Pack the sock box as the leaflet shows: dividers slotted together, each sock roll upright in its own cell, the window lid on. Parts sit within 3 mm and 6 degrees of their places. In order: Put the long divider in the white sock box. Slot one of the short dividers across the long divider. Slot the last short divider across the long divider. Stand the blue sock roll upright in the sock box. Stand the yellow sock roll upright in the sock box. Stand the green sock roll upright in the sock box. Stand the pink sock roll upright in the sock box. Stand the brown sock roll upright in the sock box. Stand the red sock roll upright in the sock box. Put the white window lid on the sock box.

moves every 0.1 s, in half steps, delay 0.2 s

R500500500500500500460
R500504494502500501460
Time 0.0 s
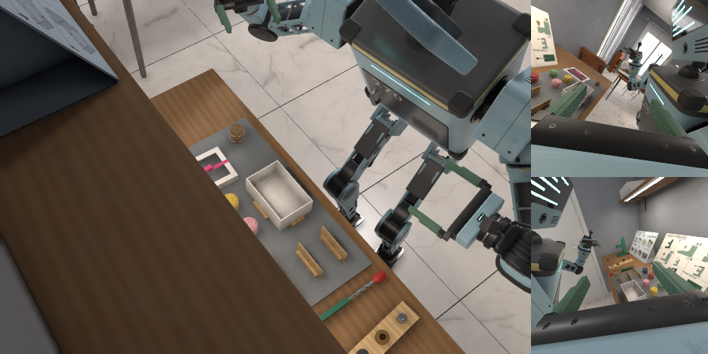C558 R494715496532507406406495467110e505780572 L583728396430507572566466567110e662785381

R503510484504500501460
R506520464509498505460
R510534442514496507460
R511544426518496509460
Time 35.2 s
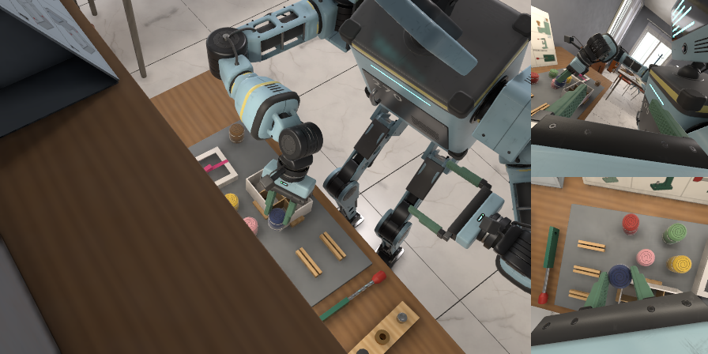C558 R508775408479592467417500555039e478730491 L583728396430507572566466567110e662785381

R506508519
R502504505
hold
hold
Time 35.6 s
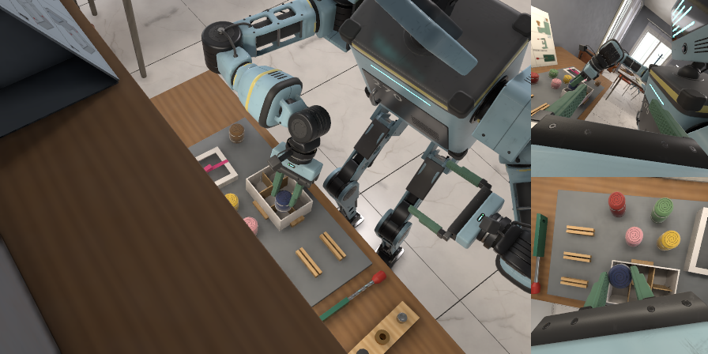C558 R510777416478592469419500558039e476731493 L583728396430507572566466567110e662785381

R501510498
R501522498
R501538498
R500546500
R500538500
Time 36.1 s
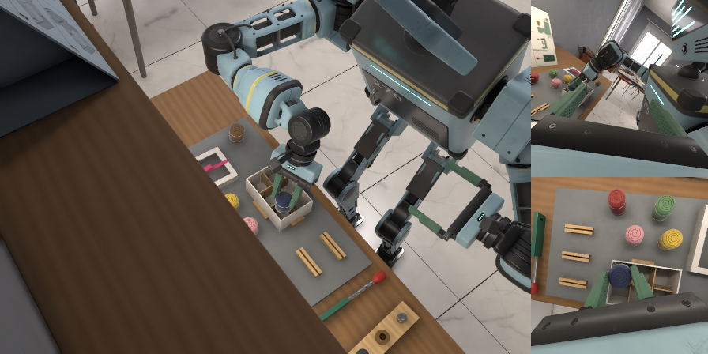C558 R511780416478592469419500558039e477733493 L583728396430507572566466567110e662785381

R500526500
hold
R500504500500500500510
R500500500500500500508
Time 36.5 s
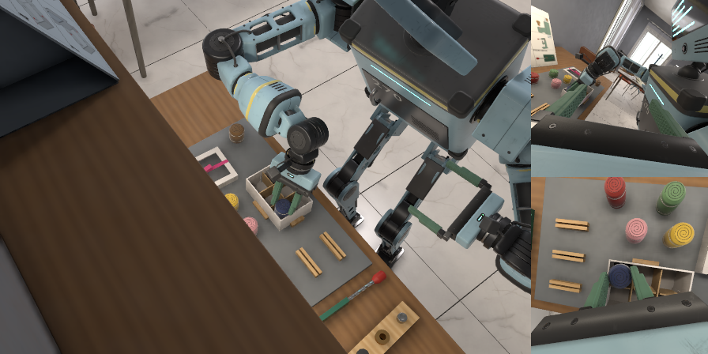C558 R510787416478593469419500558039e477737493 L583728396430507572566466567110e662785381

hold
hold
hold
hold
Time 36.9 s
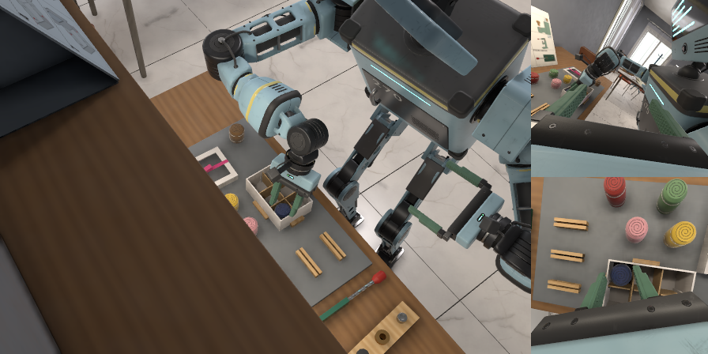C558 R510788416478592469419500558047e477737493 L583728396430507572566466567110e662785381

R497486501
R493472502500500500511
R470462508503500499500e489472519
R443462516e482470540
R418474522503500499500e478480558
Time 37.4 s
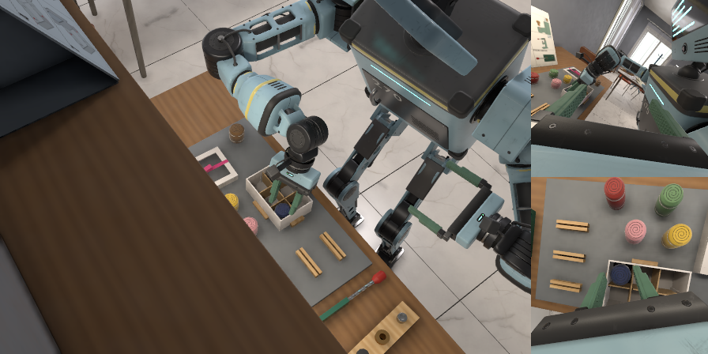C558 R509784416478593469419500558056e476733495 L583728396430507572566466567110e662785381

R404492526503500499500
R404506526503500497500
R414512523
R438512514
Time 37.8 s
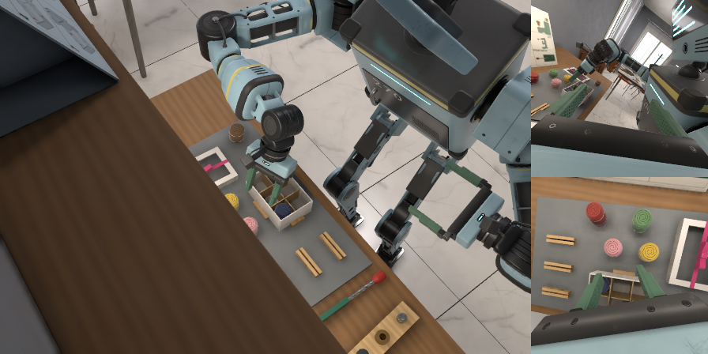C558 R491779421479593471419500558058e471731508 L583728396430507572566466567110e662785381

R463510510
R483506505
hold
hold
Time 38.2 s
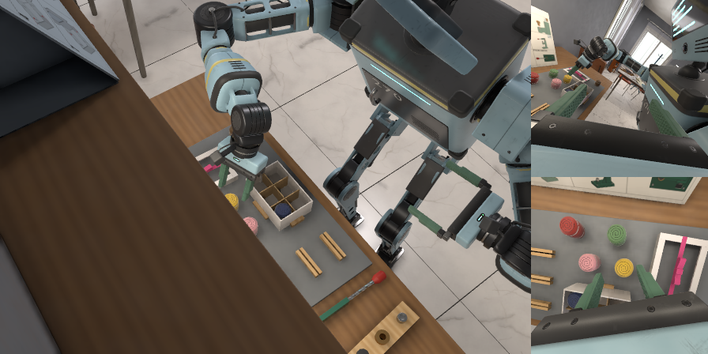C558 R479782425480594472419500558058e470733513 L583728396430507572566466567110e662785381

R497510497502500501500
R495522496
R494536494
R496544494
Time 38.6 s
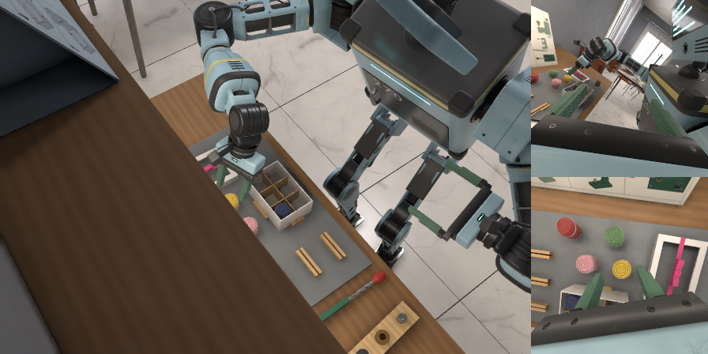C558 R479783424480594472419499558058e470734513 L583728396430507572566466567110e662785381

R497538497
R498526499
R500512500
hold
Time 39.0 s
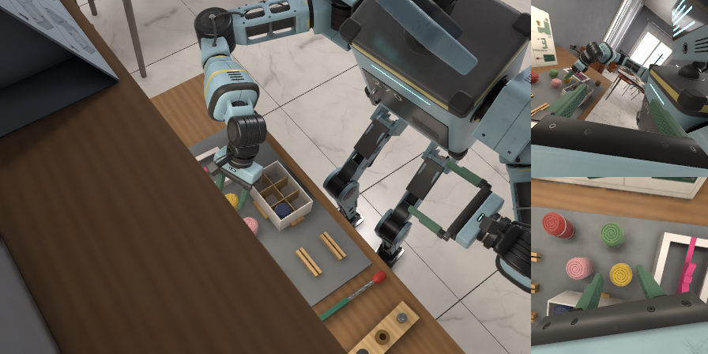C558 R478791423480594473419499558058e471737512 L583728396430507572566466567110e662785381

hold
R500498500500500500460
R500500500500500500460
R500500500500500500460
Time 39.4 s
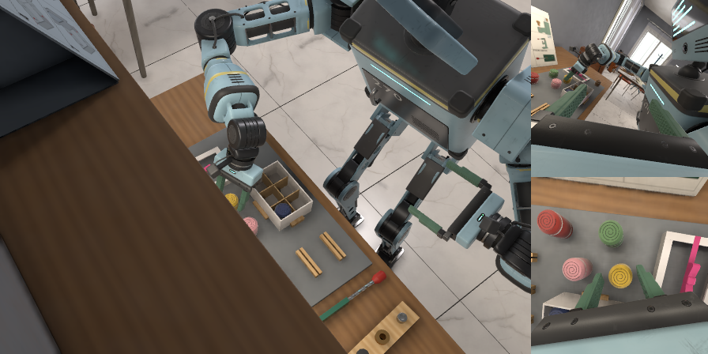C558 R478792423480594473419499558055e471738512 L583728396430507572566466567110e662785381

R500500500500500500460
hold
hold
R500488500e497486501
R500470500
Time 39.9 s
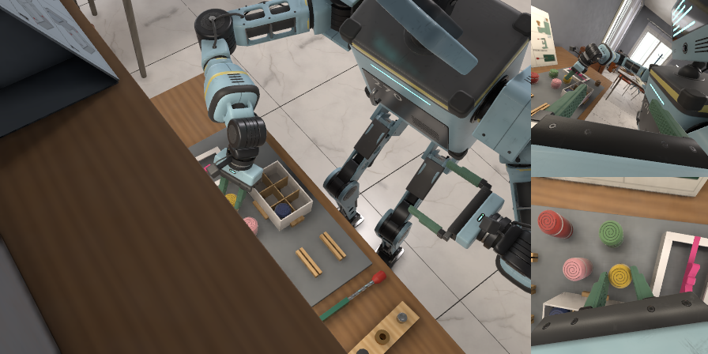C558 R478792423479594472418499558038e471738512 L583728396430507572566466567110e662785381

R508444501
R520428503
R551436505
R581458510
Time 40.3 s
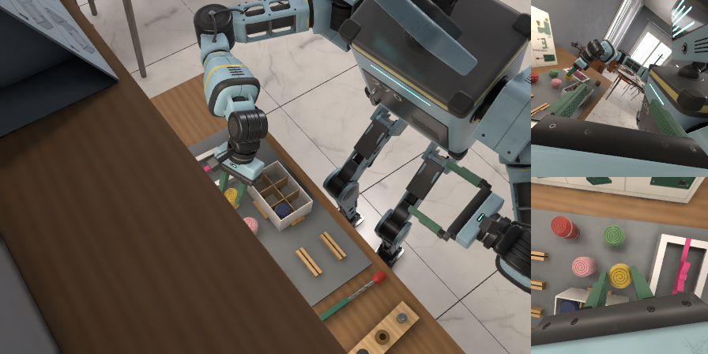C558 R480781424480594472419499558038e470732512 L583728396430507572566466567110e662785381

R594480510
R588494510
R565504508e507496473
R539506505
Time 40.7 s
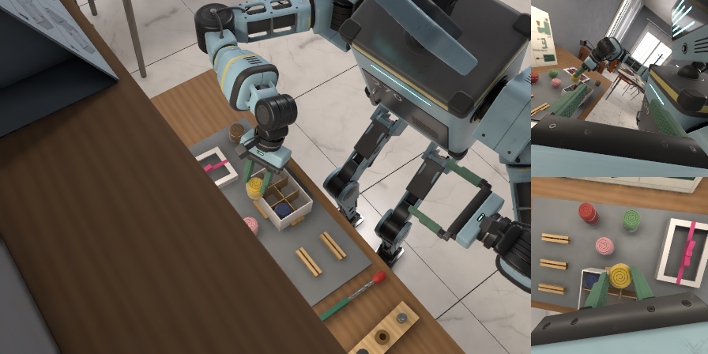C558 R498776425479594472419499558038e472730506 L583728396430507572566466567110e662785381

R518504502
hold
hold
hold
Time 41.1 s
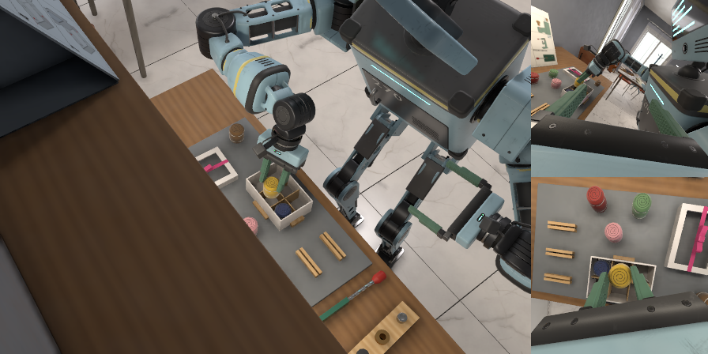C558 R504777426480594472419499558038e472730504 L583728396430507572566466567110e662785381

R501512498
R501526498
R500542500
R500552500
R500546500
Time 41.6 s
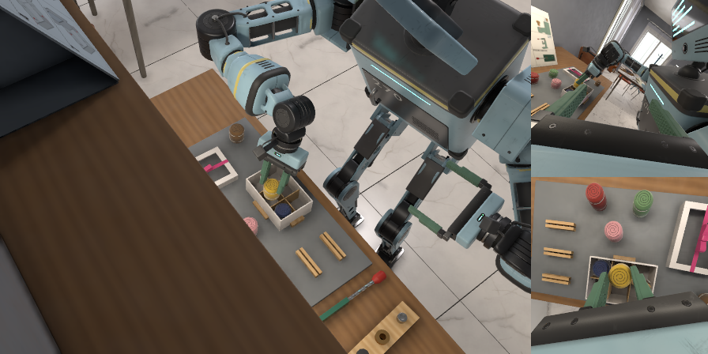C558 R504780425480594472419499558038e472732504 L583728396430507572566466567110e662785381

R500528500
R500512500
R500504500500502500510
R500500500500502500508
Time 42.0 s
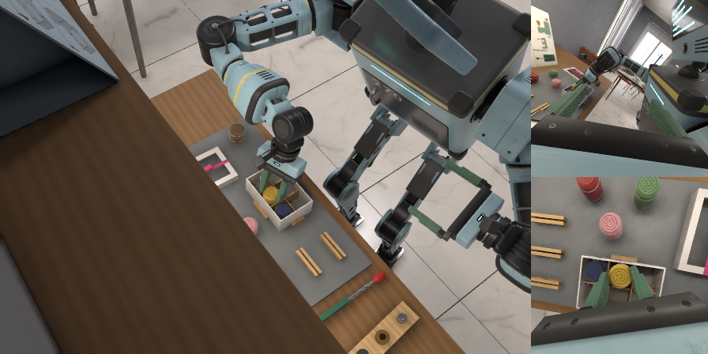C558 R503789426480594473418499558038e473736504 L583728396430507572566466567110e662785381

hold
hold
hold
hold
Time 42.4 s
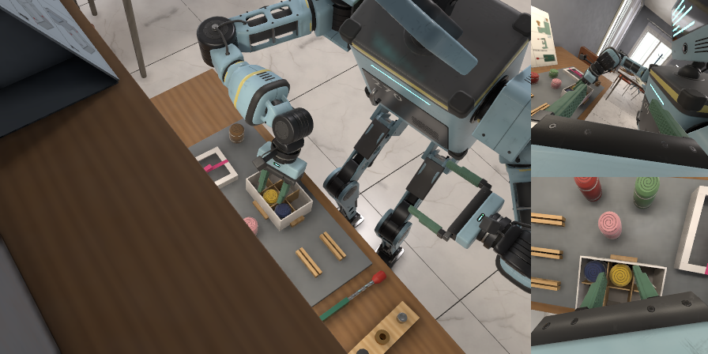C558 R503789426479594473419499559046e473736504 L583728396430507572566466567110e662785381

R500490500
R496476499500500500511
R482458491
R462452482e497468503
R437466469498498499500e498474506
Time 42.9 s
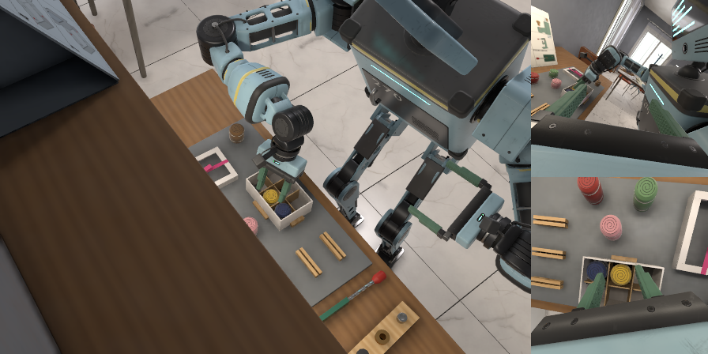C558 R502784425479594473419499559057e473734504 L583728396430507572566466567110e662785381

R417488460
R407500457
R410502456
R417506458
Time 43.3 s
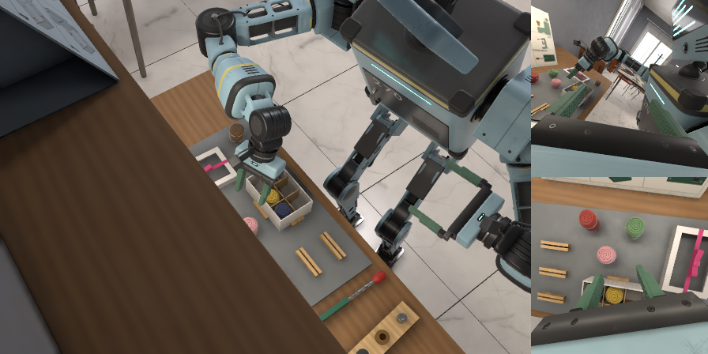C558 R485779417480594472419500558057e472731505 L583728396430507572566466567110e662784381

R430510465
R449512476497500501500
R469510485
R486506493
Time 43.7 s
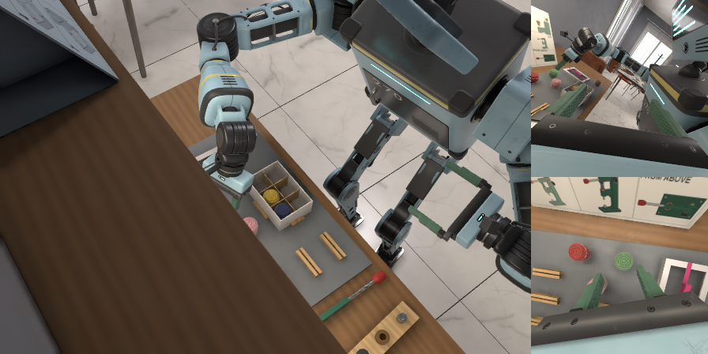C558 R470781410480594472418500558057e473732502 L583728396430507572566466567110e662784381

hold
hold
hold
R498512499
R495524496
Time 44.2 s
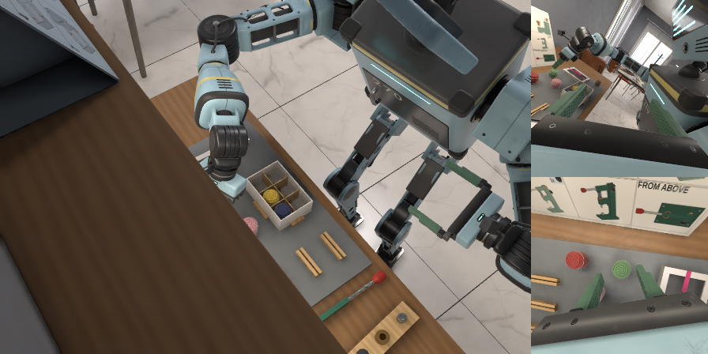C558 R468782409480594471418500558057e473733501 L583728396430507572566466567110e662784381

R496536494
R498542495
R499538496
R501526498
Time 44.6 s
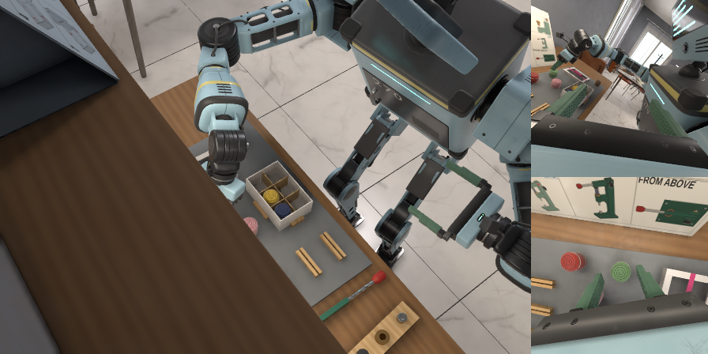C558 R467787409480594471418500558057e474736500 L583728396430507572566466567110e662784381

R500510500
hold
hold
R500502500500500500460
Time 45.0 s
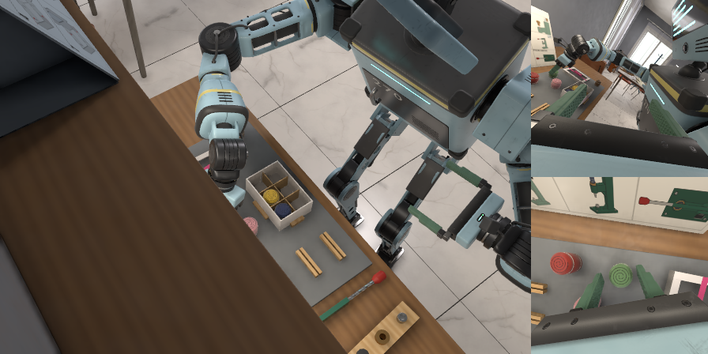C558 R467792408480593471418500558057e474738500 L583728396430507572566466567110e662784381

R500502500500500500460
R500500500500500500460
R500500500500500500460
hold
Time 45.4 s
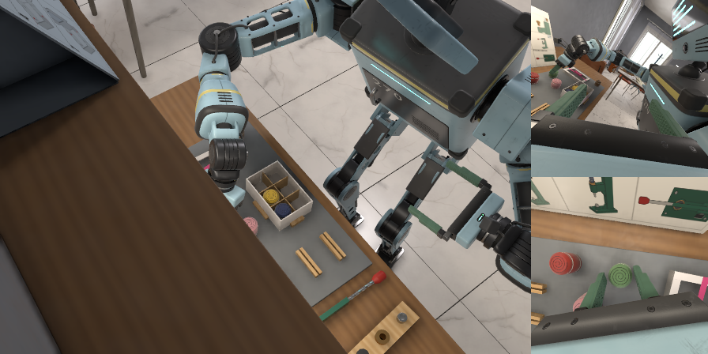C558 R467792408479593471418500558039e474738500 L583728396430507572566466567110e662784381

R500500500
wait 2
R500486500e497488501
R501468503e496478501
R509442510e494468506
R521428520
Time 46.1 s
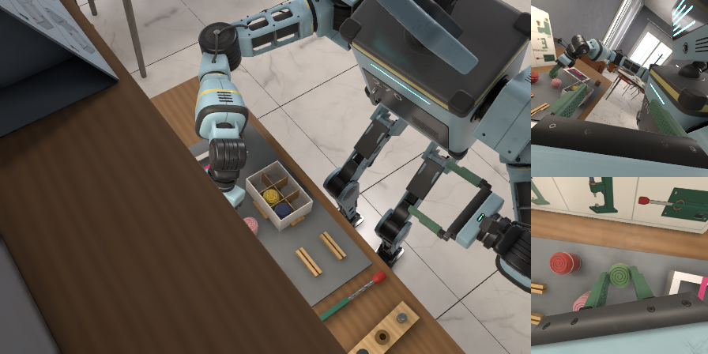C558 R467790408479593471418500558038e474736500 L583728396430507572566466567110e662785381

R542436542
R563462562502502501500
R576482573
R578494574
